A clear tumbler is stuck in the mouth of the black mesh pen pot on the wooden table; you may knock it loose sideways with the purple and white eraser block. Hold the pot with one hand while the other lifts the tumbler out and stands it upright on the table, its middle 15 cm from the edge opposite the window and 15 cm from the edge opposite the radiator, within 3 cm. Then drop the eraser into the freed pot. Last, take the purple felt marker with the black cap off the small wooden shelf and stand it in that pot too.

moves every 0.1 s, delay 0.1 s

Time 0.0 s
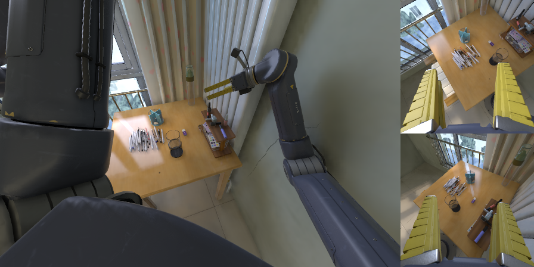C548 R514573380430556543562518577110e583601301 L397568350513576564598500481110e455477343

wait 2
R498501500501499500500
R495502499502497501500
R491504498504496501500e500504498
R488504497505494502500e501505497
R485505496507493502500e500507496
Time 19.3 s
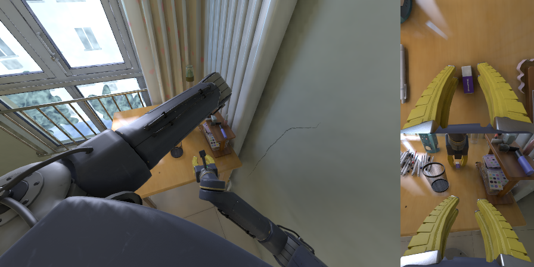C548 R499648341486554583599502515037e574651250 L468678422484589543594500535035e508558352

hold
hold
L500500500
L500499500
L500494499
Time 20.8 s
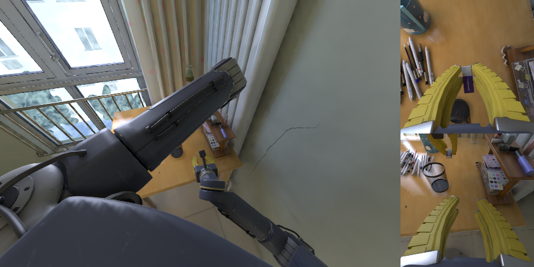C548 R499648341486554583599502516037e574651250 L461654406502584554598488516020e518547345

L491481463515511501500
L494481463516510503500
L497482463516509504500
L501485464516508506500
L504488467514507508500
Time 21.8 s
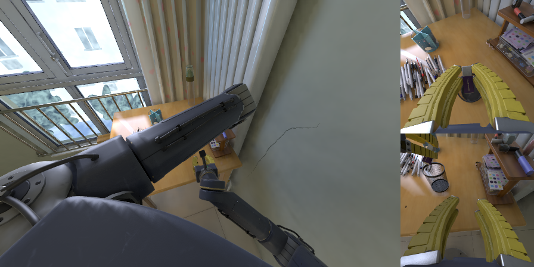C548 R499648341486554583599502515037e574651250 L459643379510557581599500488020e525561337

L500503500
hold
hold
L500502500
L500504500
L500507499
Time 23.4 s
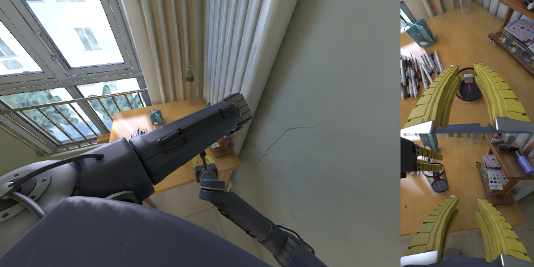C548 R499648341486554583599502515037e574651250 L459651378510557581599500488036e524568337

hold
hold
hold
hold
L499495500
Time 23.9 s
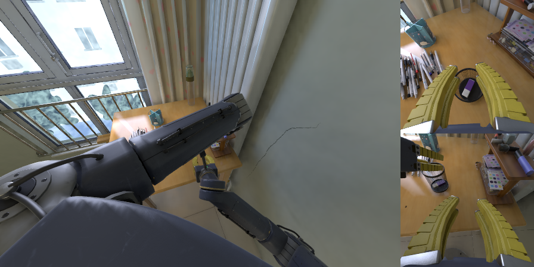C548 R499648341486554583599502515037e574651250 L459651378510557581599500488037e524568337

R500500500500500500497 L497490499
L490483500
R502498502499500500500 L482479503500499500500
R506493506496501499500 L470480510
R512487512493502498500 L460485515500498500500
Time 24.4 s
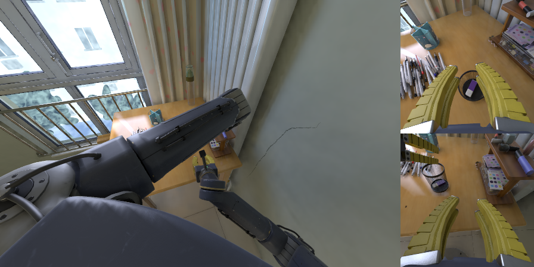C548 R499648341486555583599502515037e574651250 L456645379509557581599500489037e522564340

R519480519490503496500 L450490520500497500500
R525475526487503495500 L447492522500497500500
R528473531484502495500 L446492522500497500500
R528474534483501496500e474480540 L446493522
R529475536482500496500 L449493521501497500500
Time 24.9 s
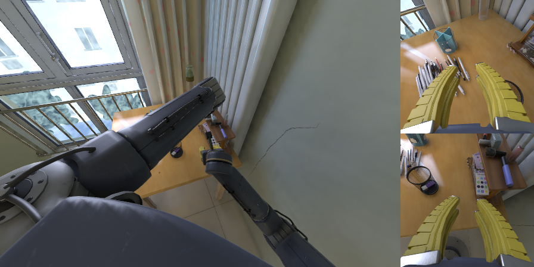C548 R509638351493570571599499512035e567646262 L432639388506558581600500493037e502563356

R528478538482499497500 L453494520
R527481540483498497500e497460549 L466494515500498500500
R527484541483498497500e520449552 L477496509
R525486539484498498500e528444548 L489498505500499501500
R523490535486498499500e526447539
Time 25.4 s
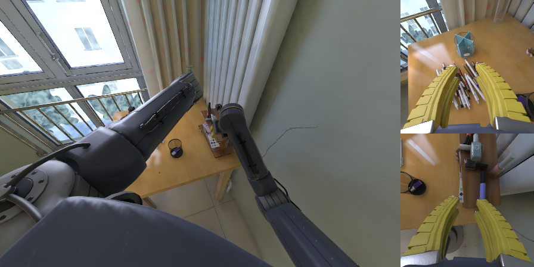C548 R523628371495589546599498515035e564628286 L411636397504557582600499496037e484563364

R516493526490498500500e520458527
R511496517493499500500e512472517
R505498508
hold
R500501500
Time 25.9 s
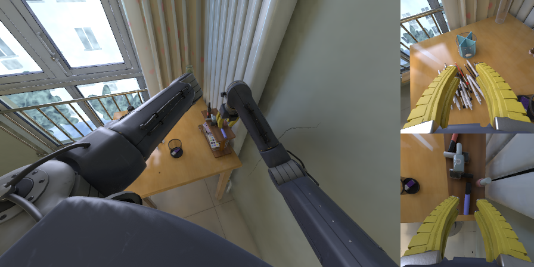C548 R531624382495595530598500518035e572609299 L410636398503557582600500496037e484563364

hold
R500502500
R500506502
R499513504500499500500
R498522508
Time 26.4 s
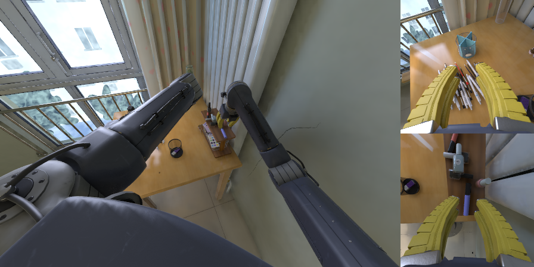C548 R531626383495595530598500518035e572610299 L410636398503557582600500496037e484563364

R497529510
R497529510
R498523508
R499515505501499500500
R499509502
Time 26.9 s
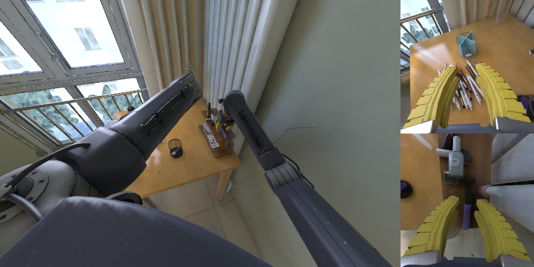C548 R530638387494595530598500519035e570612298 L410636398503557582600500496037e484563364

R500504501
hold
hold
hold
R500500500500500500476
hold
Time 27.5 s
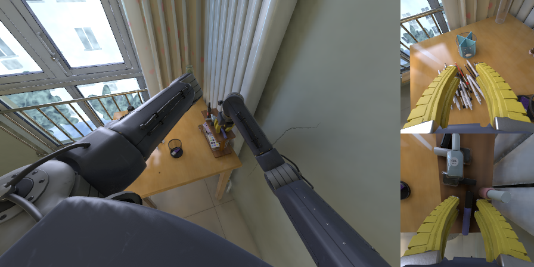C548 R530640388494595530598500520035e570613297 L410636398503557582600500496037e484563364

hold
hold
hold
hold
R500500499
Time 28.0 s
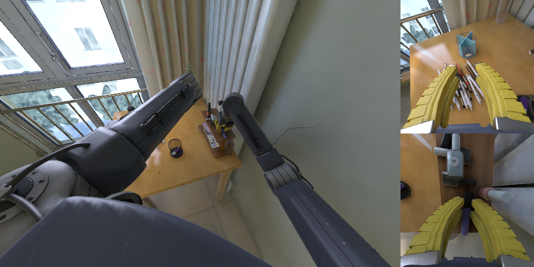C548 R530640388494595530598500520014e570613297 L410636398503557582600500496037e484563364

R500496498500500500497
R500491496
R499481493
R496474487e500499500
R490473482503500501500
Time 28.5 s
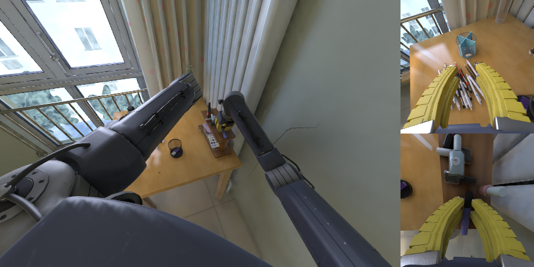C548 R530635386494595531598500519014e571612297 L410636398503557582600500496037e484563364

R482478478506501502500
R473489479511501502500
R465499482515501503500
R458507486518501505500
R455508491519501506500e486530476
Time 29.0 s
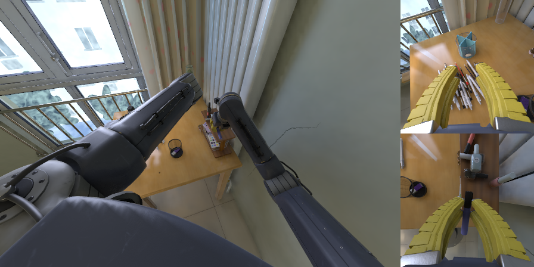C548 R519628377492589544598500518014e569620292 L410636398503557582600500496037e484563364

R454507497520500505500e486525479
R454505501521500505500
R455504504521500506500
R456503505520499506500
R457501505520497506500
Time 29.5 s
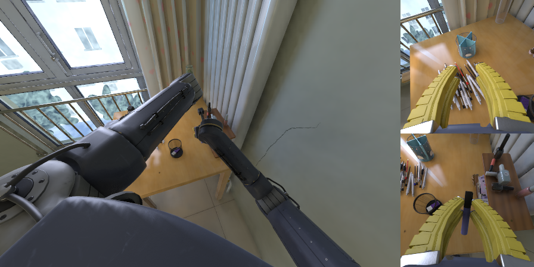C548 R496631376486568572598502517014e562631283 L410636398503557582600500496037e484563364

R458500505521496506500
R460499504521495506500
R461499503520494506500
R462500502519493505500
R464503501519493505500
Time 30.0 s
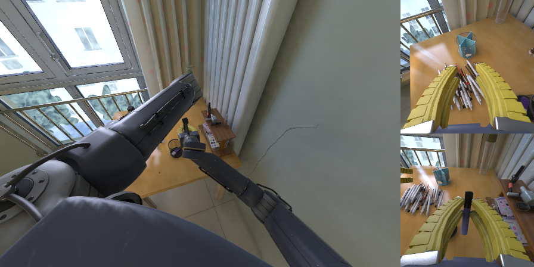C548 R475630378476537590597504525014e559634280 L410636398503557582600500496037e484563364

R467507500518492504500
R472513499515492503500
R479517499511494502500
R486519499507495502500
R493516500
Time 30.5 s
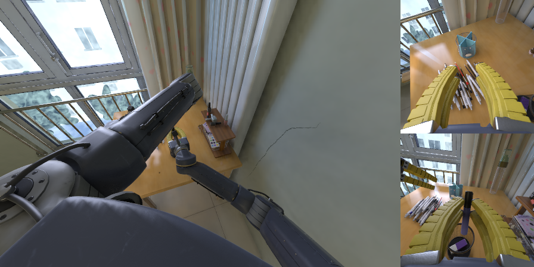C548 R460635378463510592593500537014e553637276 L410636398503557582600500496037e484563364

R499513500501499500500
hold
R501503500
hold
hold
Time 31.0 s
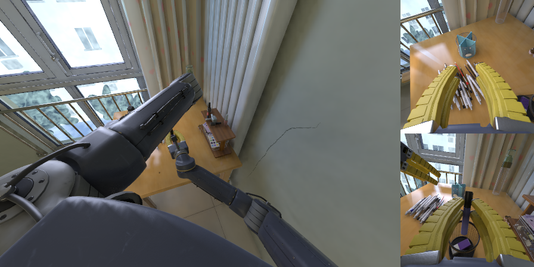C548 R458640378461507592592500539014e552639274 L410636398503557582600500496037e484563364

R500503500
R500507500
R500514500
R500518500e501500500
R500520500e501499501
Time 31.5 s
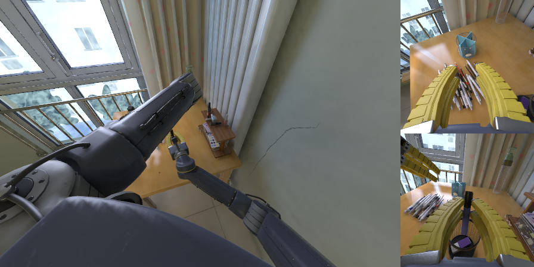C548 R458644378461507592592500539014e551640273 L410636398503557582600500496037e484563364

R501517500
R500513499
R500508500500500500520
hold
hold
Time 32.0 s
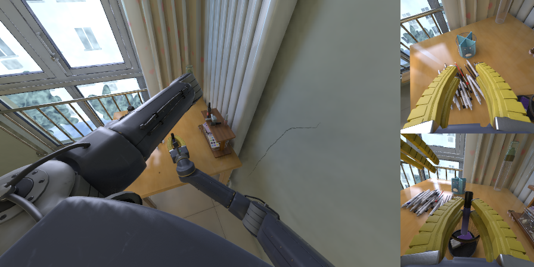C548 R458651378461507592592500539014e550640273 L410636398503557582600500496037e484563364

hold
hold
hold
hold
hold
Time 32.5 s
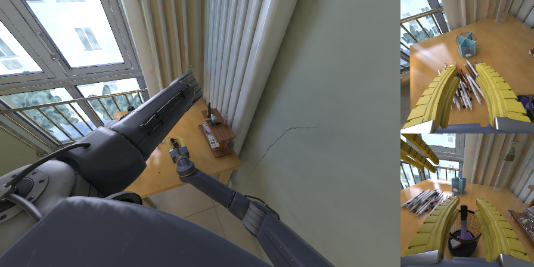C548 R458651378461507592592500539035e550640273 L410636398503557582600500496037e484563364

hold
R501497497500500500508
R503494494500500500523
R505487488
R506481483500500500540
R506475475
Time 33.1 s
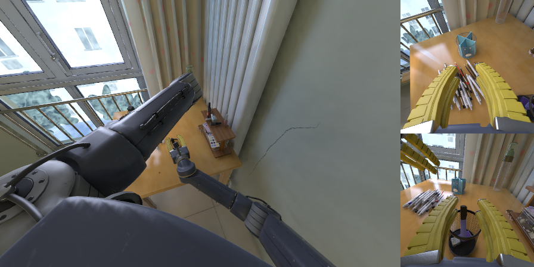C548 R459648376461507592592500539047e553641272 L410636398503557582600500496037e484563364

R507472471500500500520
R506470469
R505473471
R503479477
R502486485
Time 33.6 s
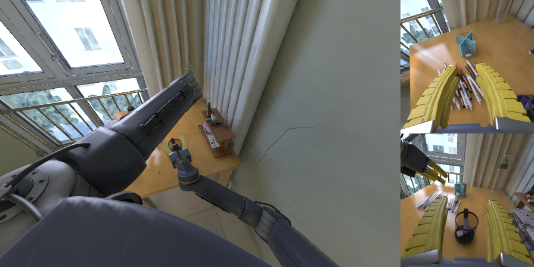C548 R462634361461508592592500539081e561643268 L410636398503557582600500496037e484563364

R501493493
hold
hold
hold
hold
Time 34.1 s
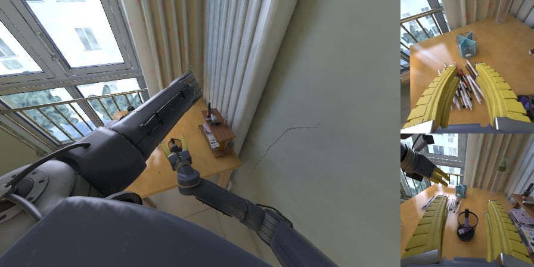C548 R463631357461507592592500539081e562644266 L410636398503557582600500496037e484563364

hold
hold
hold
hold
hold
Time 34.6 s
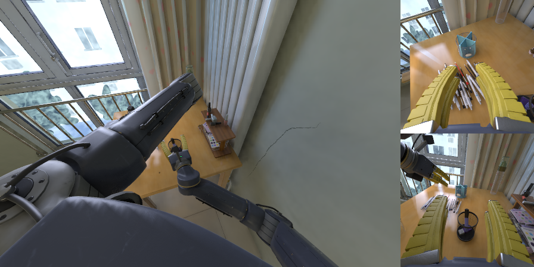C548 R463631357461507592592500539081e562644266 L410636398503557582600500496037e484563364

hold
hold
hold
hold
hold
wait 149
done
